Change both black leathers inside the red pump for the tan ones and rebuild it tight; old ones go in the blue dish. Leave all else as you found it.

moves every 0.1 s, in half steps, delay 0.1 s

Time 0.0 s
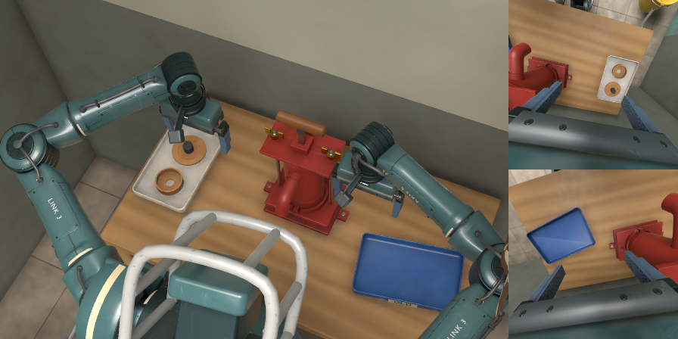C559 R531832423500600501410500544110e578787365 L449816454500600500409500542110e381773423

hold
R503500497
R511500488501504502500
R527502473499510504500e526522475
R543504455497516505500e541536458
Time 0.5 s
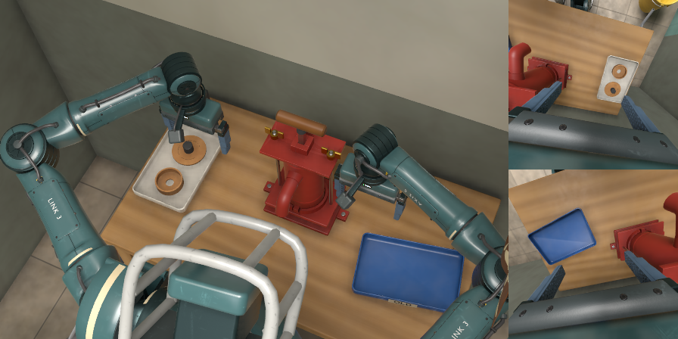C559 R532832422499600501411499545110e579788364 L449816454501600500409500542110e381773423

R559506440499522503500e550544438
R571502427501526502500e555544422
R576502422500528500500e552544412
R573502420501528496500e541538416
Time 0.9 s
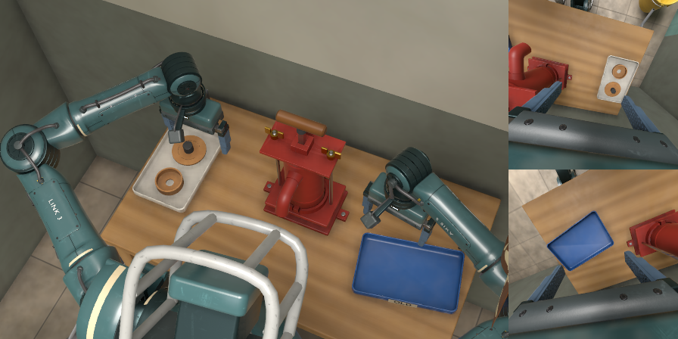C559 R545833408497600501420497559110e589796352 L449816454501600500409500542110e381773423

R561502428500524494500e531526425
R548500441500520494500e523516438
R530500463500512494500e511512463
R514500485499506496500e504504486
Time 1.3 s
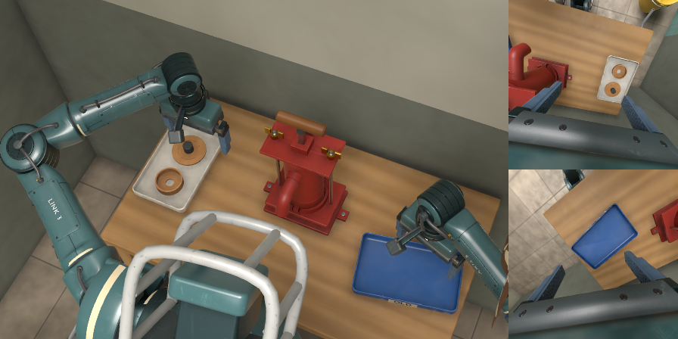C559 R558833394501600503431499572110e597802335 L449816454500600500409500542110e381773423

hold
hold
hold
hold
B500502499
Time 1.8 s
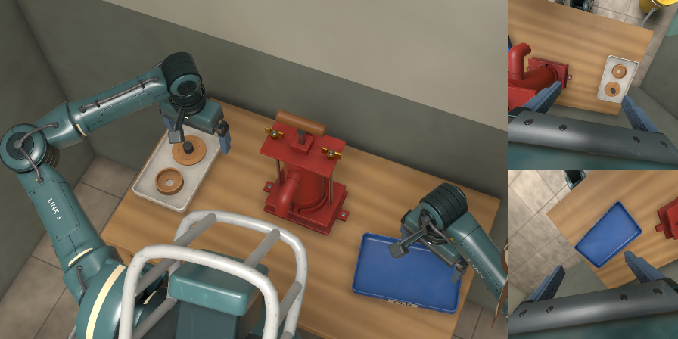C559 R559833393502600502432500573110e597803333 L449816454500600500409500542110e381773423

B499507497
B497513494
B496518491
B495523488
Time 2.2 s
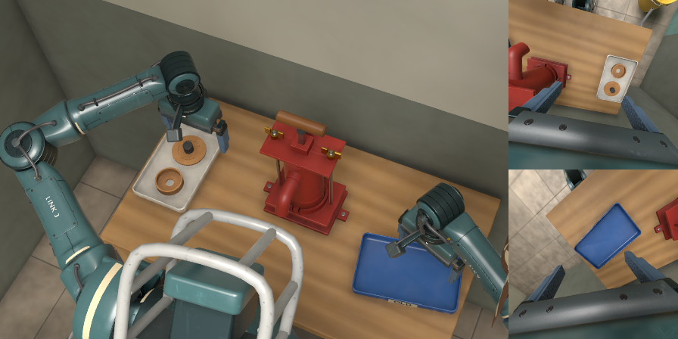C559 R557833393502600502432500574110e595803333 L448816454500600500410500543110e379773425

B495528486
B494532485
B494534484
B493536483
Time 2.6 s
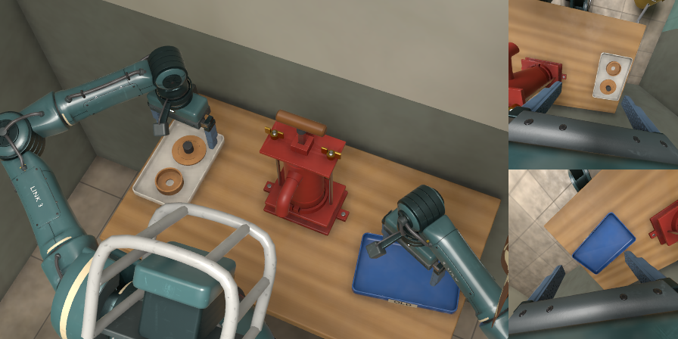C559 R548833393502600502435500576110e584803331 L441816458500600500412500547110e372773431

B493536482
B493537482
B494536482
B494534483
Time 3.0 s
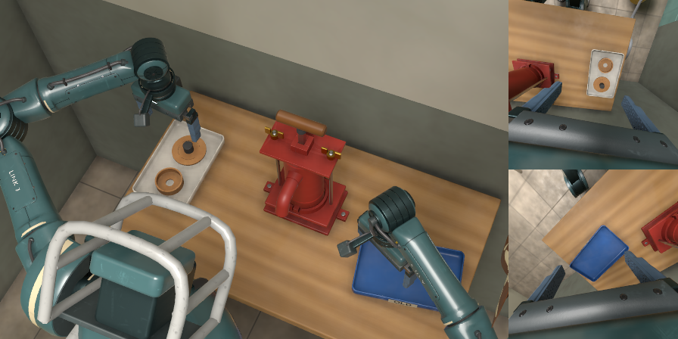C559 R536833392503600502439500580110e569803329 L433816463500600500414500551110e363773440

B494531484
B494527487
B495523489
B497519491
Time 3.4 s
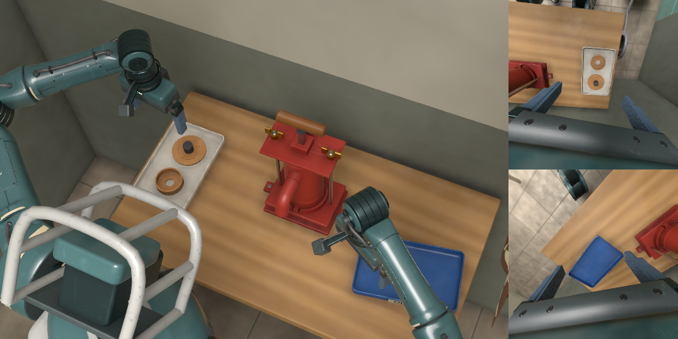C559 R526833393503600502443500582110e556803328 L427816469501600500417500555110e355773448

B498514493
B499508496
hold
hold
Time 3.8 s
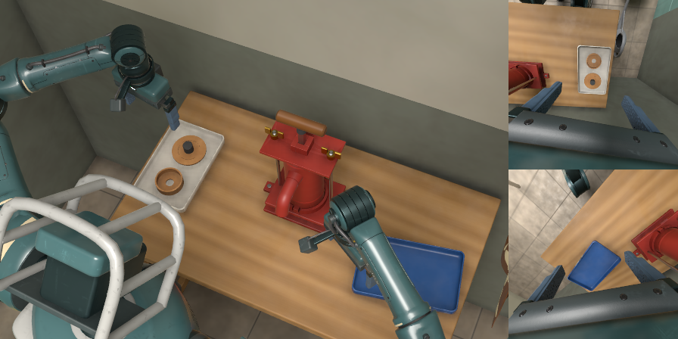C559 R521833393503600502445500583110e550803328 L424816471501600500418500557110e352773452

hold
L501502502
L503506505504498498500
L508512512506494495500
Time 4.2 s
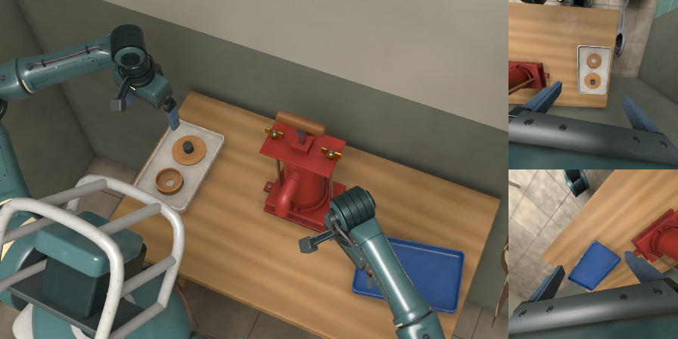C559 R522833393503600502445500583110e550803328 L424816471501600500418500557110e352773452

L513518516512490492500
L516522523514488488500e495522503
L522526529519486484500e490530503
L527530536523484479500e490536503
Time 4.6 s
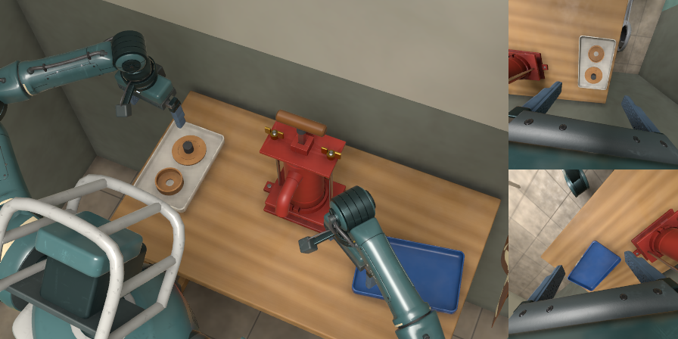C559 R522833393503600502445500583110e550803328 L426820475506599508414501552110e351775453

L531528538526482476500e487534500
L533524539527482470500e483534497
L539518541529482465500e482534496
L540510538529482460500e477542494
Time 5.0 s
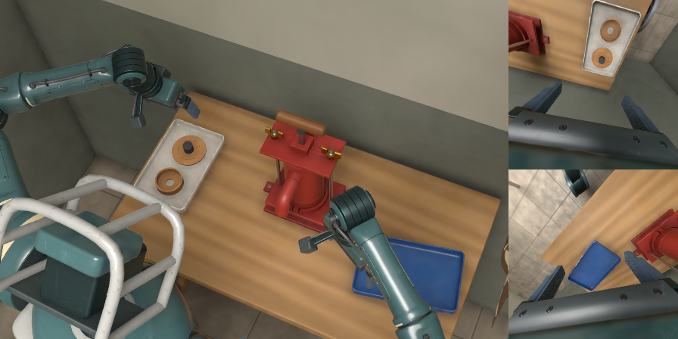C559 R522833393503600502445500583110e550803328 L433826483521594528409508541110e348783453

L540500534529486456500e475542490
L540488526529490451500e471538488
Re500504500 L541476515530496449500e469538484
L539462502532504448500e467532479
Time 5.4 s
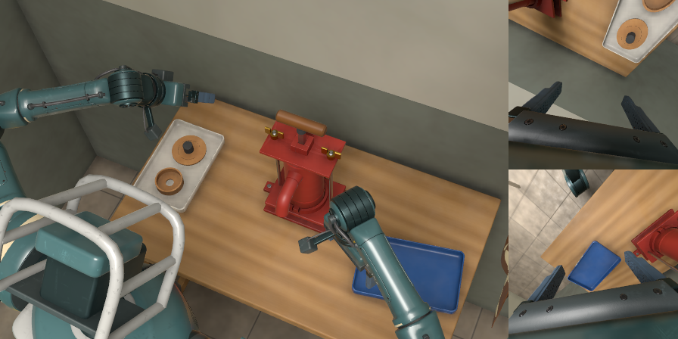C559 R522834393503600501445500583110e550803328 L441826490544575549411529535110e343791451

L535442498539516453500
L530420493551532463500
L525408483561542474500
L517412467565546482500
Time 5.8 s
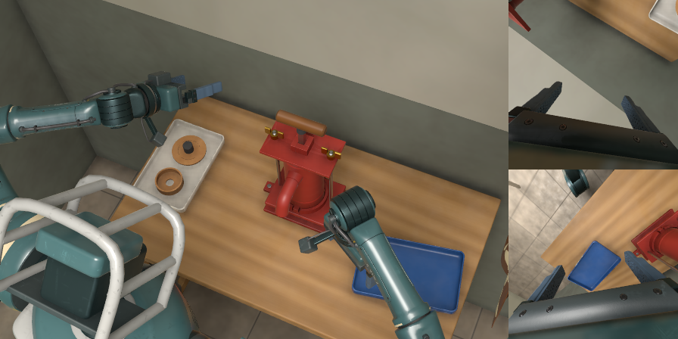C559 R522833393503600502445500583110e550803328 L449814490571540559429543556110e336796446

L510422450566548489500
L503436436564548494500
L498454422563548499500
L493470416560548503500
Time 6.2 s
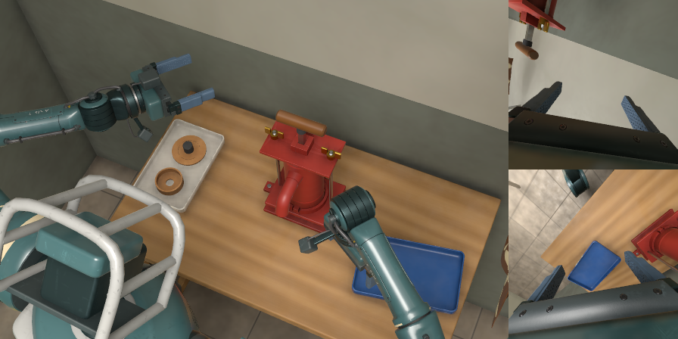C559 R522833393503600502445500583110e550803328 L451797480591508541458512590110e328795440

L487486412556546505500
L482502413551544508500
L478516417547542512500
L473526426541540515500
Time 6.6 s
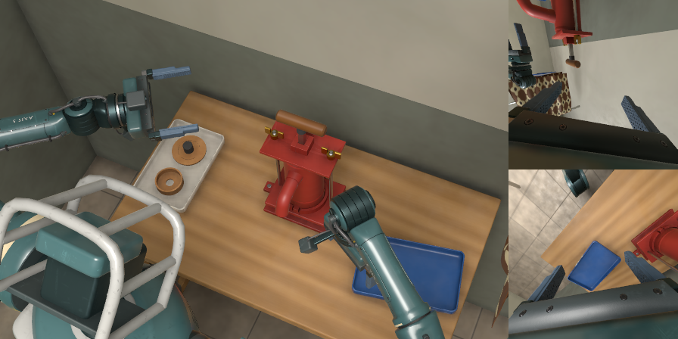C559 R522833393503600502445500583110e550803328 L449794461599501510490471595110e322793434

L472530431539536514500
L473532442531532513500
L473532451526528511500
L474530462522522511500
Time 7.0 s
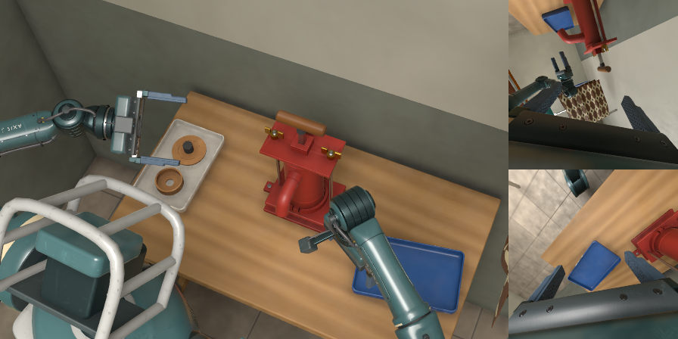C559 R522833393503600502445500583110e550803328 L443800447598512486519446582110e318792429

L478524471516516510500
L485518479511512508500
L492510488506508504500
L495504496503504501500
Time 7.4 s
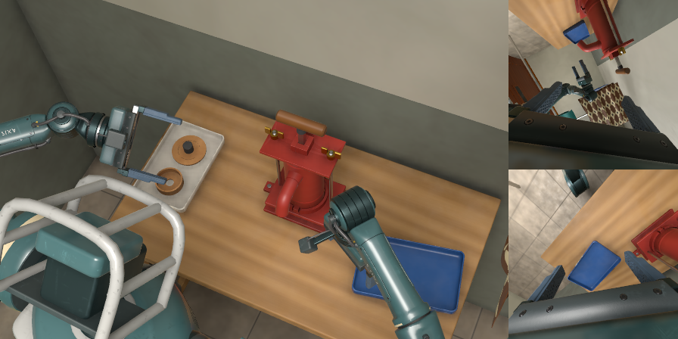C559 R522833393503600502445500583110e550803328 L438806440594521475533438571110e316792426

hold
hold
L510490502513502503460
L522480500530506507460
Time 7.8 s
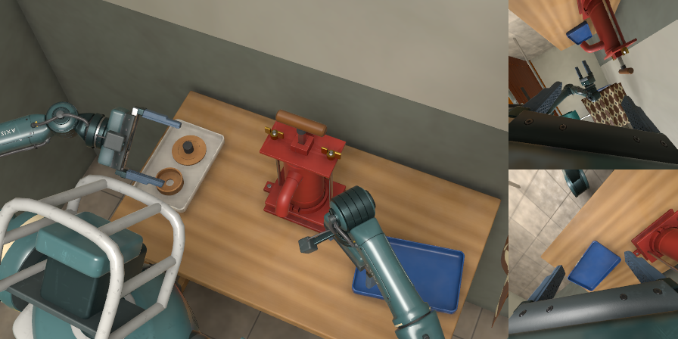C559 R522833393503600502445500583110e550803328 L437806439594522474534437570110e316792426

L541462497555516510460
L555448499577524515460
L569442503591532519460
L574448505592538522460e630472600
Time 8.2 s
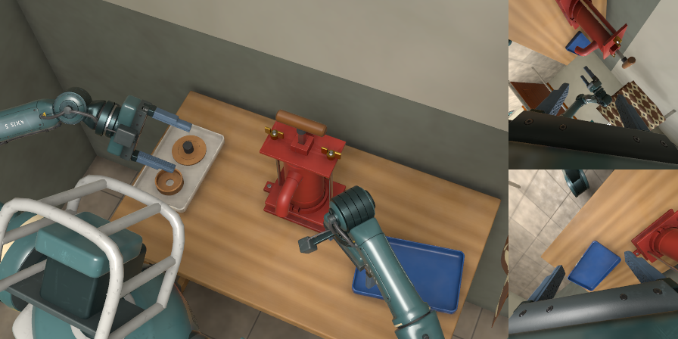C559 R521833393503600502445500583110e550803328 L445799439589539475546419538081e325791437

L583462505591546523460e647458589
L589480504587554525460
L597498500582560528460
L601512500578566530460
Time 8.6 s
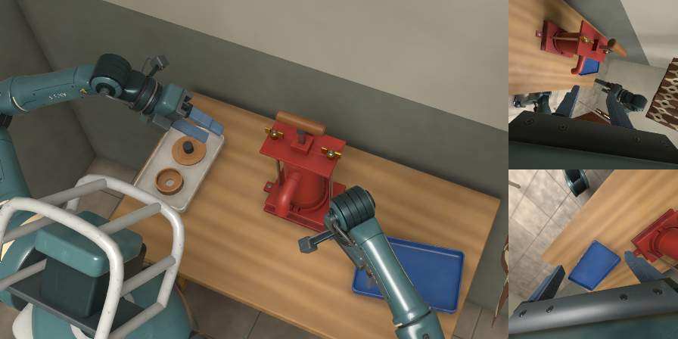C559 R522833393503600502445500583110e550803328 L462790440572567484560427466045e354783455

L601518500570570532464
L599516501565572534500
L592516500556572534500
L581516501543566532500
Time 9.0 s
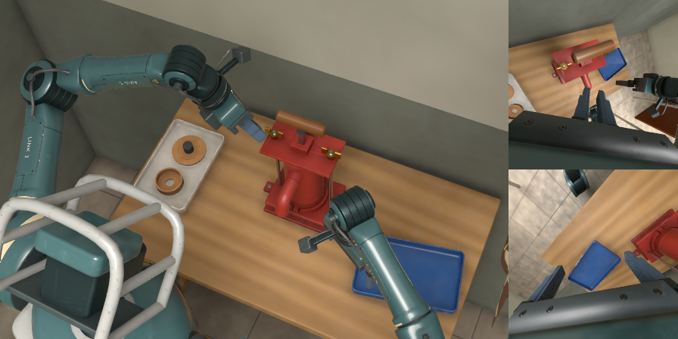C559 R522833393503600501445500583110e550803328 L484793440547588495539474412009e389772457

L553528502527544522500
L525538501514522511500
L507542501
L503534501
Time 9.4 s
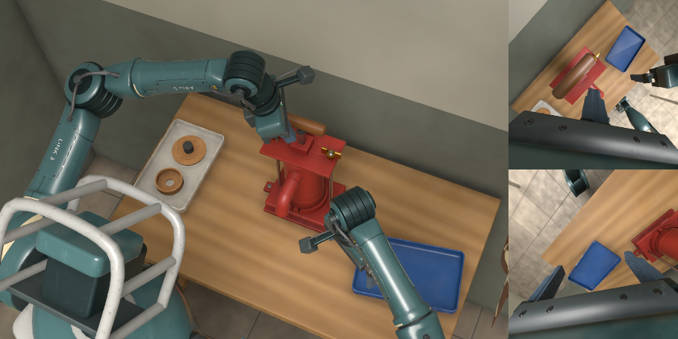C559 R522833393503600502445500583110e550803328 L496798440531595503509500400000e409768451

L500520500
L498508501500500500500
hold
hold
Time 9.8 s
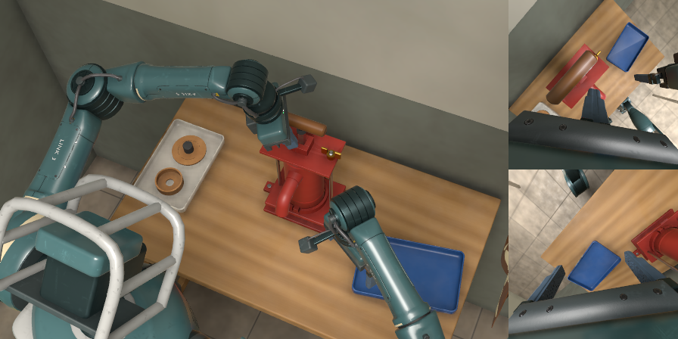C559 R522833393503600502445500583110e550803328 L496803440531595503508500400000e408771452

hold
L519500502
L538502503
L543504505
L539502507
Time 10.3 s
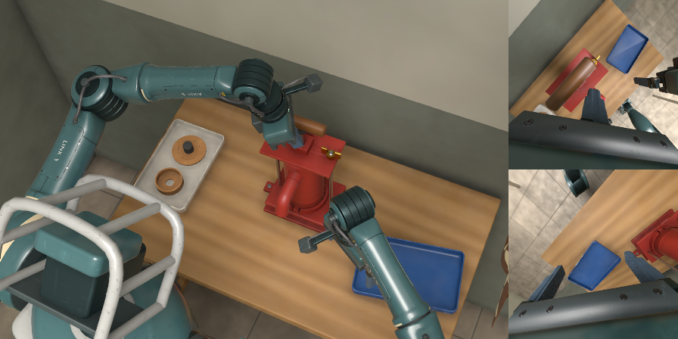C559 R522833393503600502445500583110e550803328 L500803441531595503508500400000e412771450

L535500511
L531500516
L525498523
L524500530
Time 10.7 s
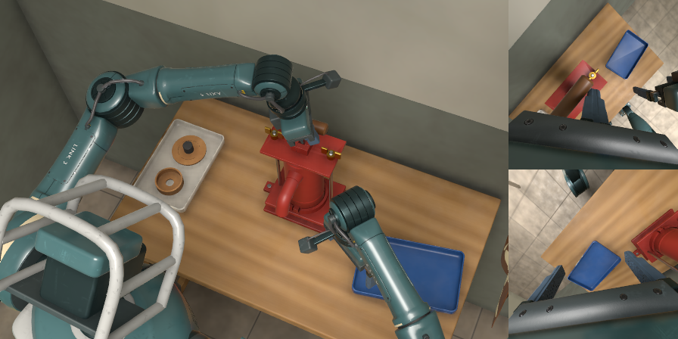C559 R521833393503600502445500583110e550803328 L507803443530595502508500400000e418771447

L525500544
L518500558
L495500565
L469500563
